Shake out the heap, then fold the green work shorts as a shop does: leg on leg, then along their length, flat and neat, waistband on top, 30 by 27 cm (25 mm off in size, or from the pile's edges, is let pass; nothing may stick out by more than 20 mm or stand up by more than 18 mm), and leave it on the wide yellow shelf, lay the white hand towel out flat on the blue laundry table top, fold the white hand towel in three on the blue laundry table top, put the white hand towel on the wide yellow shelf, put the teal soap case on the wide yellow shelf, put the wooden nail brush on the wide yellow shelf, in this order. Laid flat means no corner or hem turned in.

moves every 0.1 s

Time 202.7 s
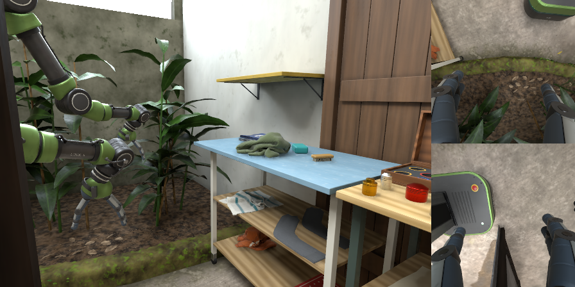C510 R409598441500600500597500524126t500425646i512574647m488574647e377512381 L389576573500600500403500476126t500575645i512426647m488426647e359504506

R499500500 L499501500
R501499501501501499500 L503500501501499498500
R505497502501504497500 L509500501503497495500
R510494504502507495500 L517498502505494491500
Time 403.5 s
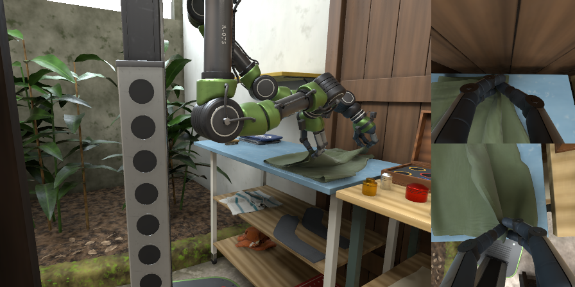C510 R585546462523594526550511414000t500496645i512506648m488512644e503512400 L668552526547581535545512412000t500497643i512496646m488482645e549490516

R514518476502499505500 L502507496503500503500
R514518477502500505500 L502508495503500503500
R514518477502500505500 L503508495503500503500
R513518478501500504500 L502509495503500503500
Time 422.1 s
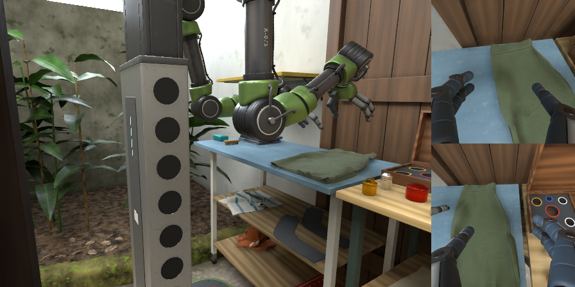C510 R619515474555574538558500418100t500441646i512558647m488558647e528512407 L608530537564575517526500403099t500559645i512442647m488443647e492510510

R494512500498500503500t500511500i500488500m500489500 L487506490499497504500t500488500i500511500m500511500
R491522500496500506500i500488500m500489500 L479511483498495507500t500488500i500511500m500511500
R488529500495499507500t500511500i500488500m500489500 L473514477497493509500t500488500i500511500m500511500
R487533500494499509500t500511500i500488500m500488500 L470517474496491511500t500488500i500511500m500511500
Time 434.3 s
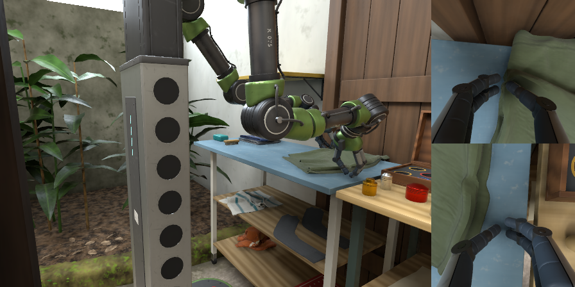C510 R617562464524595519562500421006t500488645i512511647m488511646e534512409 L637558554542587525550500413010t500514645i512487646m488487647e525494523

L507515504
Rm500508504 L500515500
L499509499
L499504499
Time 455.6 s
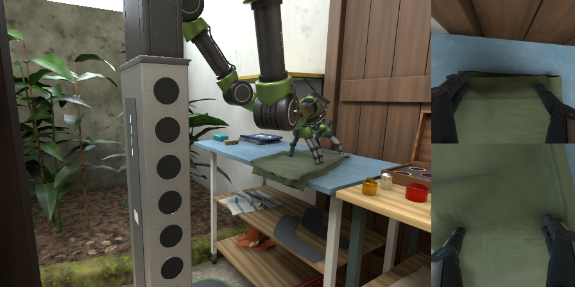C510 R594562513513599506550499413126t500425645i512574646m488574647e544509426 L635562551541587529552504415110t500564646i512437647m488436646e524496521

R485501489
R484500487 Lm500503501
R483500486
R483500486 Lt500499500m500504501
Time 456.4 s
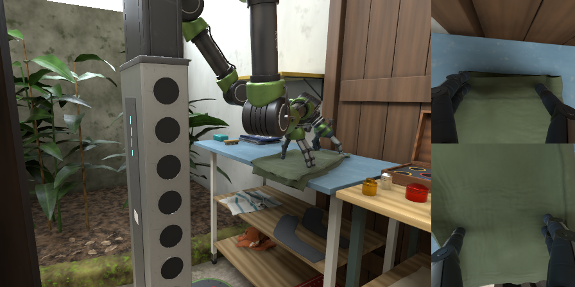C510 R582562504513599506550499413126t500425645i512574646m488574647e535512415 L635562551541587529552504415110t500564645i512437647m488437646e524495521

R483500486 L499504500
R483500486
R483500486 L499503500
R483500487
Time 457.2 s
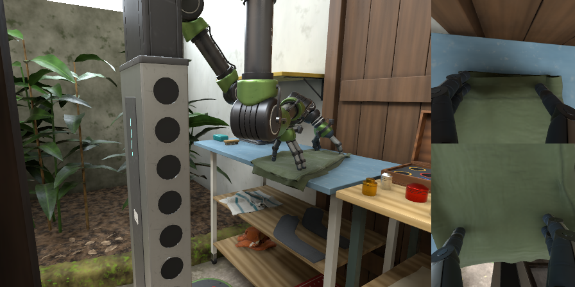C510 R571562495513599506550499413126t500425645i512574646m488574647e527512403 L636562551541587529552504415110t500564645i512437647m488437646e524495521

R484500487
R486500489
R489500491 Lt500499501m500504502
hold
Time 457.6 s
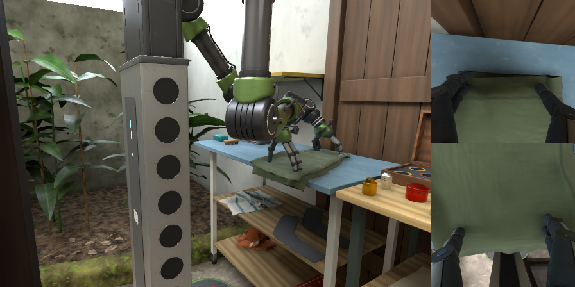C510 R566562490513599506550499413126t500425645i512574646m488574647e524512398 L636562551541586529552504415110t500564645i512437647m488437647e524495521

hold
hold
Lm500505501
hold
hold
L499503500
hold
R499501500 L499504500
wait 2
R500501500 Lt500499500
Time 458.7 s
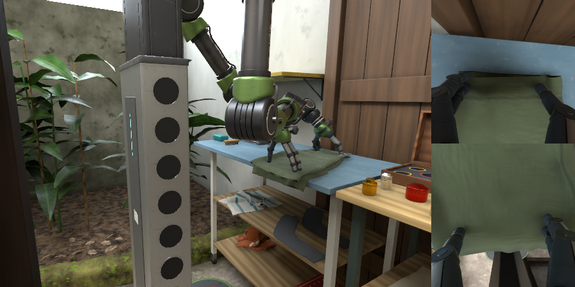C510 R566562490513599506550499413126t500425645i512574646m488574647e523512398 L636562551541586529552504415110t500564646i512437647m488437647e524495521

hold
hold
Lm500504501
Lt500498500m500504500
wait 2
R499500498
R497500496
R497500495
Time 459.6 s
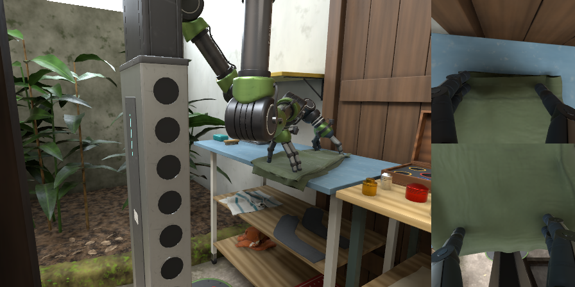C510 R565562490513599506550499413126t500425645i512574646m488574647e523512397 L636562551541586529552504415110t500564645i512437647m488437646e524495521

R496501495t500500501 Lm500505502
R497501495
R496500495 Lt500499501
R496500495
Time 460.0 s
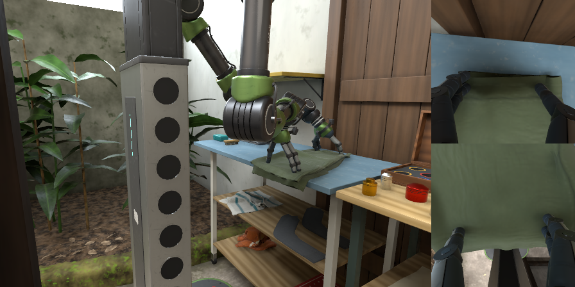C510 R564562488513599506550499413126t500424646i512574646m488574647e522511395 L636562551541586529552504415110t500564645i512437647m488437646e524495521

R496500496
R498501497
Rt500502500 L499504500
hold
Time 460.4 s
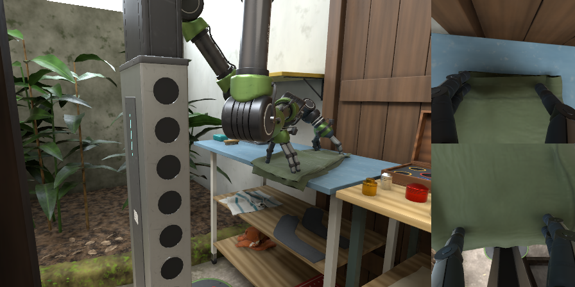C510 R564562487513599506550499413126t500424646i512574646m488574647e521511394 L636562551541586529552504415110t500564646i512437647m488437646e524495521

Lm500505502
hold
hold
R499490500t500505500i500495500m500495500 L498494499t500496500i500504500m500506501
R500478500t500513500i500488500m500488500 L496483499t500488500i500512500m500512500
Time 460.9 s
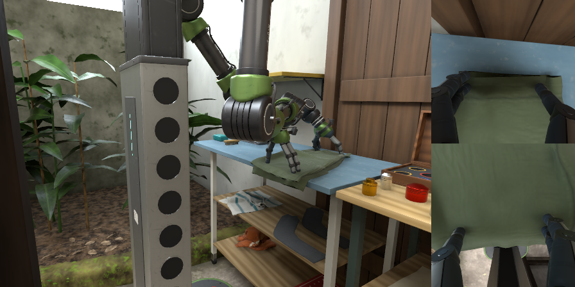C510 R563562487513599506550499413126t500426646i512573647m488573647e521511394 L635561551541587529552504415109t500564646i512438647m488438647e524495521

R505462500i500488500 L494467497i500512500
R509453500500499499500t500511500i500489500m500489500 L491457495t500489500i500512500m500510499
R510458499500495495500t500511500i500489500m500489500 L490461494505504498500t500489500i500512500m500510500
R510471498501491490500t500512500i500489500m500489500 L491474494509507497500t500489500i500511500m500511500
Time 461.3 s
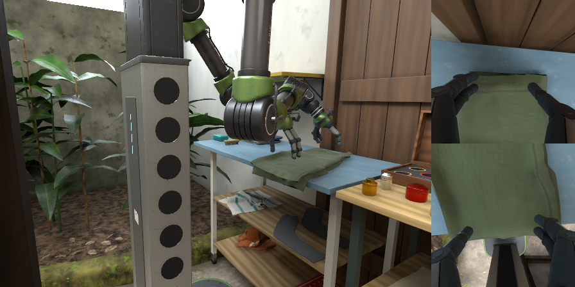C510 R566548487514599506551498414101t500440646i512558647m488559647e523512397 L633549550542586529551505414081t500550646i512452647m488451647e520499519

R512482496501488486500t500511500i500489500m500489500 L492483494512510497500t500495500i500504500m500504500
R516487494501487484500t500511500i500489500m500489500 L493487493514511496500t500484498i500512499m500513499
R520487492501486483500t500511500i500489500m500489500 L492487492514511496500t500499500i500501500m500501500
R524487490501486483500t500505500i500496500m500497500 L490487491514511496500t500490498i500509499m500509499
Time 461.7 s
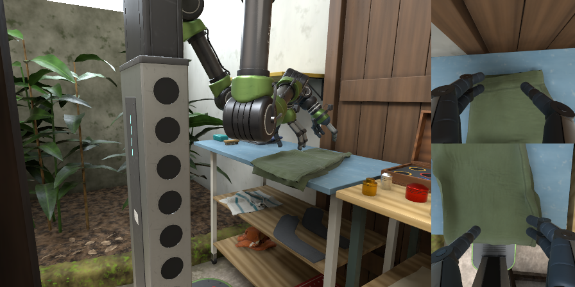C510 R572542486531595511563489423074t500454646i512545647m488546647e522511395 L631544548550579537540516410058t500537645i512462646m488462646e514502516

R528486489501486483500t500516498i500488499m500488499 L489485490514511496500t500504500i500498500m500498500
R530487488501487483500t500501500i500499500m500499500 L489485488514512496500t500503500
R533486487501487483500t500510499i500491499m500491499 L488485487514512496500
R534486486501487483500t500495500i500501500m500501500 L488485487514512496500
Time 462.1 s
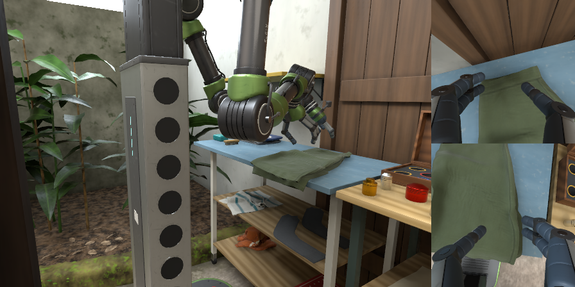C510 R583537482547586519571476434060t500462645i512539647m488539647e519511394 L628539544559569541528530409062t500540645i512461646m488461646e507505512

R535486486501486483500t500497500i500501500 L488484487514511496500
R535486486501486483500 L488484486514511496500
R534486487501486483500 L487485486514511496500
R533487487501487483500 L487486486514511496500
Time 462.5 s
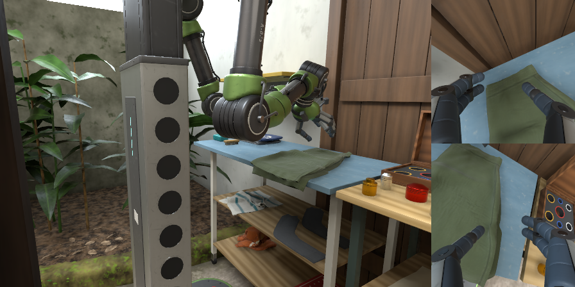C510 R595533478557577528575464445063t500460645i512539646m488539647e517511395 L624534540567560544519543412064t500541645i512461646m488460646e500508509

R530488488500487482500 L489487486515511496500
R528488490499488482500 L490488486515510497500
R525489491498488482500 L491489487516508498500
R524490492496489482500 L491489486517506499500
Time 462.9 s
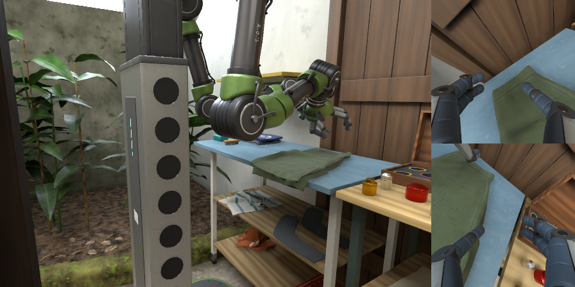C510 R607528474568562539573446458063t500459645i512540647m488540647e515511397 L620528535576548544509560420064t500541645i512461646m488460646e494510507

R523491493495489481500 L491490486518505500500
R522490493495490481500 L492489485518506500500
R522490493495490481500 L492490485517506500500
R522490493495490482500 L492490484517506500500
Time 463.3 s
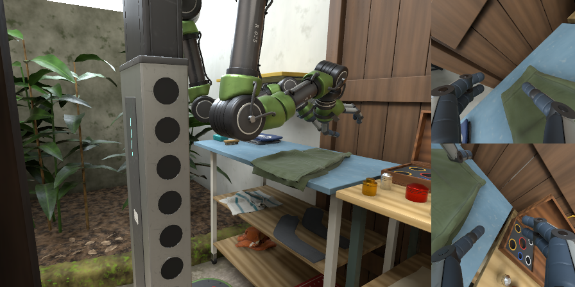C510 R615524471575548546563428471063t500459645i512540647m488540647e514511398 L618525530579538548504575434064t500541645i512461646m488460646e490511504

R522491493495490482500 L492490483517505500500
R522491493496490481500 L492490482518505500500
R522491493495490481500 L493491482518505499500
R522491493495490481500 L493491481518506499500
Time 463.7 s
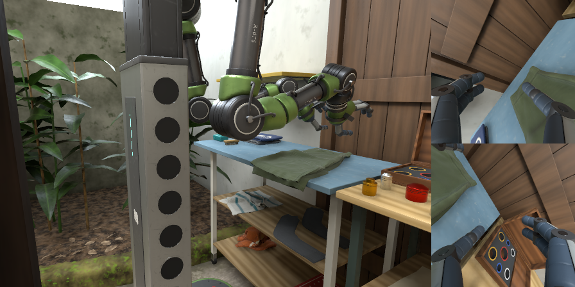C510 R624521469578533553549414483063t500459645i512540647m488540647e514511400 L615521524582527550500588452064t500541645i512461646m488460646e486511503

R523491494495490482500 L493491480517506500500
R523491494495490482500 L493490480517506500500
R523491494495490482500 L493491480517505500500
R522491494495490481500 L493491480518505500500
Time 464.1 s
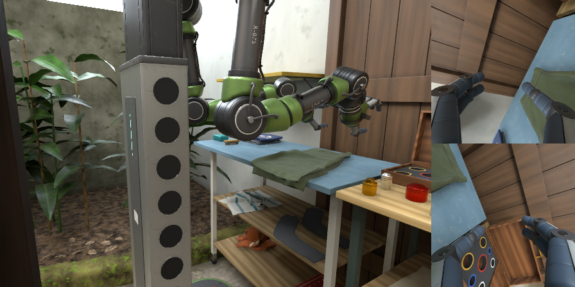C510 R632517467576520561530405493063t500459645i512540647m488540647e517511402 L613518517586517549498596472064t500541645i512461646m488460646e482512502

R522491494495490481500 L493491479518505500500
R522491494496490482500 L493491479517505499500
R518493495496491485500 L494493482514505499500
R514495496497493488500 L495494486511504500500
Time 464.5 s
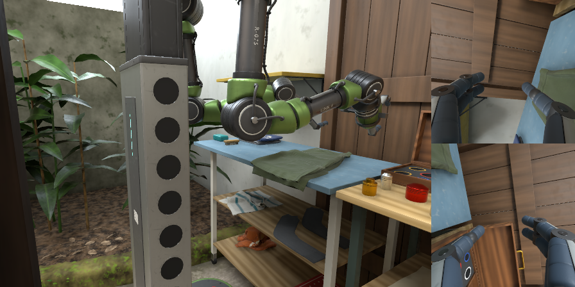C510 R639515466572508569511401500063t500459645i512540647m488540647e521512405 L612515510588507546497599490064t500541645i512461646m488460646e479512501

R507496498 L496496492
R503498499 L498498496503501500500
R500498500500500499500
R499499500
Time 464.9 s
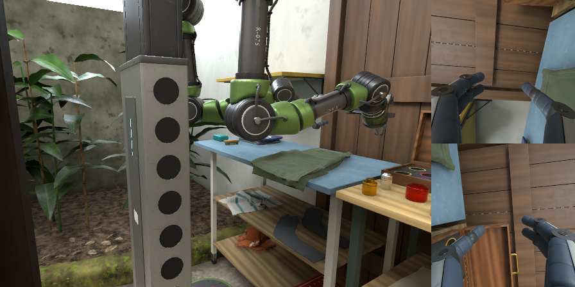C510 R642514465569504572503400503063t500459645i512540647m488540647e522512405 L611514507590504544497600498064t500541645i512461646m488460646e479512501

hold
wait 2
L498499501
R498499501 L498500501
hold
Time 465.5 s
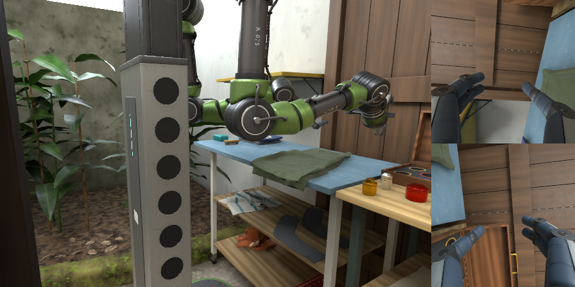C510 R642514465569504572503400503063t500459645i512540647m488540647e522512405 L611514508590504544497600498064t500541645i512461646m488460646e479512501

hold
hold
hold
B495503499
B487507498
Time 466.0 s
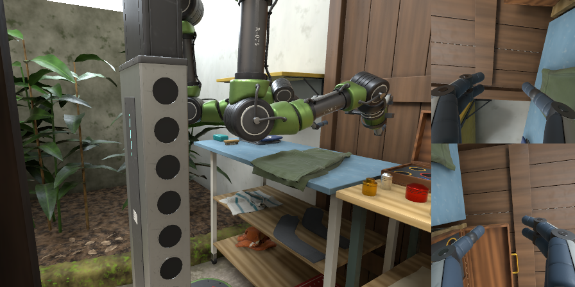C510 R641514465569504572503400503063t500459645i512540647m488540647e521512405 L610515507590504544496600498064t500541645i512461646m488460646e478512501

B477512496
B468517494
B460521493
B454525492
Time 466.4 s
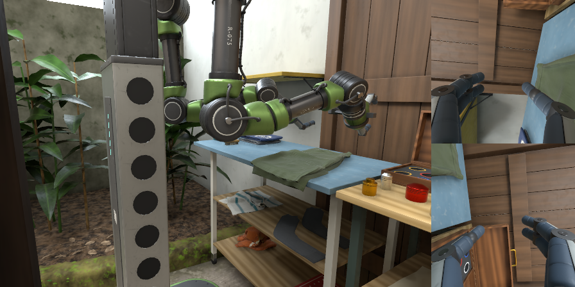C510 R624513461571504571503400503063t500459645i512540647m488540647e506512404 L594514504591504542497600498064t500541645i512461646m488460646e464512501

L499499501 B448528491
B444530489
B442531489
B440532489
